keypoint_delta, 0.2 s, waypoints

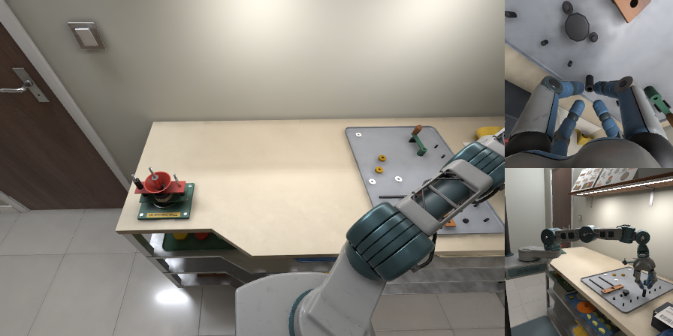R 756 656 516, 14 98 13, -2 -13 99, 28, tips 0 -24 157, 23 0 158, 0 23 157, -23 0 157. Base. Head -3 52. Camera 732, 0 78 62, 100 0 0

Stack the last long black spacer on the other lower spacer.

R503503501502500507502500498t500501500i501500500m500499500r500500500 B500500500 E500500
